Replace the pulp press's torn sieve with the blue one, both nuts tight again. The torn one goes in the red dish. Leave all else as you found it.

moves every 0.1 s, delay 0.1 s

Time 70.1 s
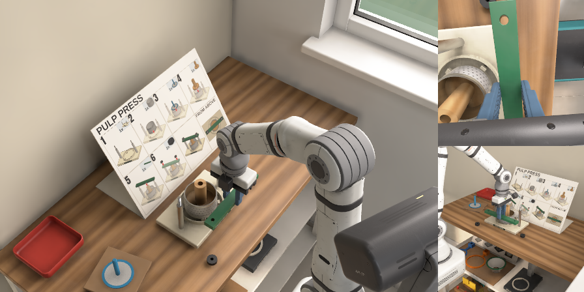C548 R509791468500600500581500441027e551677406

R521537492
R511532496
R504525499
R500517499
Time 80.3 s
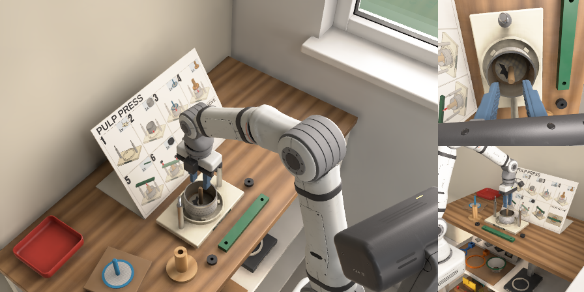C548 R487784476500600500581500441032e540681414

R500523499
R500527499
R500524499
R500514500
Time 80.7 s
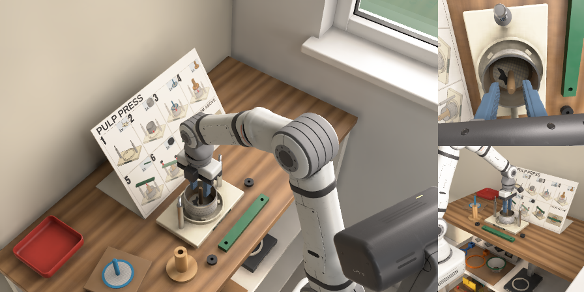C548 R487793476500600500581500441032e538682417

R500504500
hold
R500500500500500500474
hold
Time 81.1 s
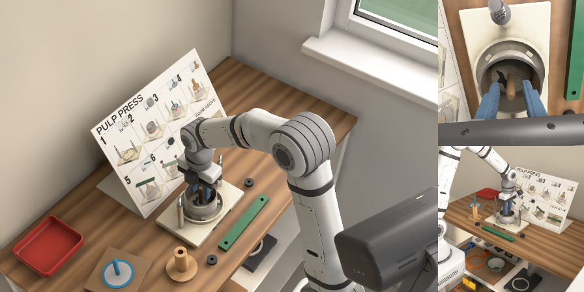C548 R487796475500600500581500441032e537683418

hold
hold
hold
hold
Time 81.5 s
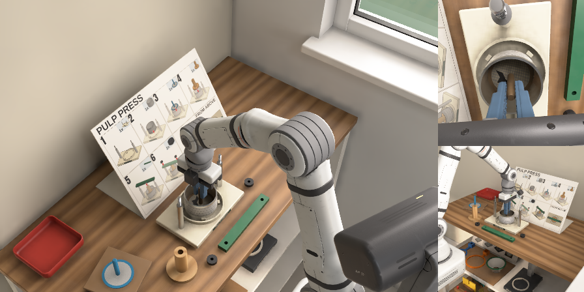C548 R487796476500600500581500441011e536683418

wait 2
R501488500
R501476500
R500470500
R500468500
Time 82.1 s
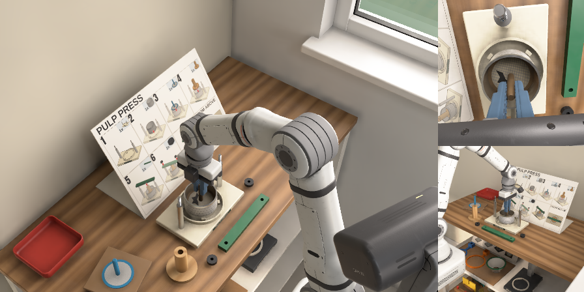C548 R487791476500600500581500441010e538682416

R499463500
R498458499
R492454498
R484454495
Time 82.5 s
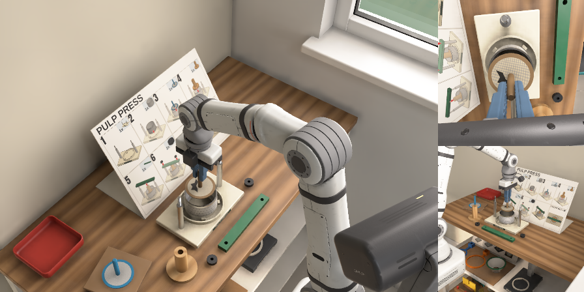C548 R487777475500600500581500441010e543679411

R471462490
R460474487
R453489485
R450501483
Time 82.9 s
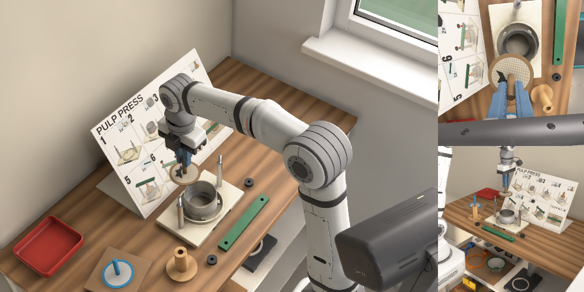C548 R475758472500600500581500442010e541680409

R450509483
R450513483
R450514483
R450515483
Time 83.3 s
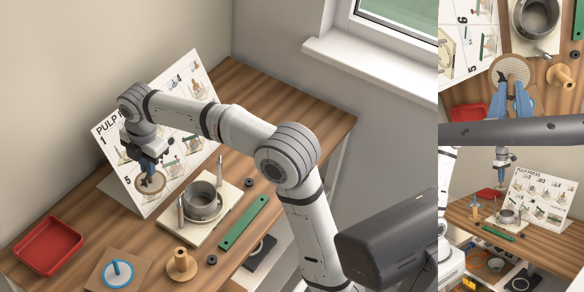C548 R453760465501600500581499442010e528684413

R451515483
R451514484
R451513484
R451514483
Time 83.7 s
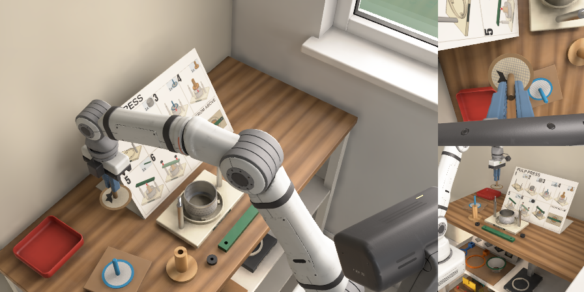C548 R431767457501600500581499442010e512692415

R450514483
R450514483
R451514483
R452515484
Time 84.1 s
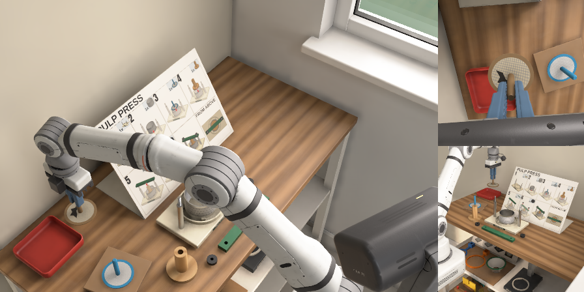C548 R409773450501600500581499442010e495706416

R456523485
R463531487
R477531493
R491527497
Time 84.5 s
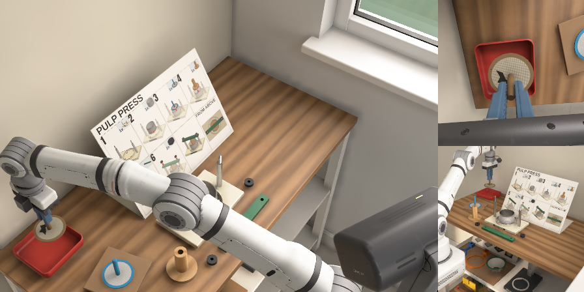C548 R390782444501600500581499442010e478726416

R499515499
R500504500
R500499500501500500500
hold
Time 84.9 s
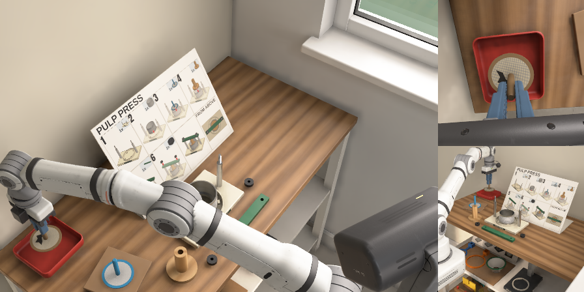C548 R388790443500600499581500442010e476730415

hold
hold
hold
R500509500
R500519500
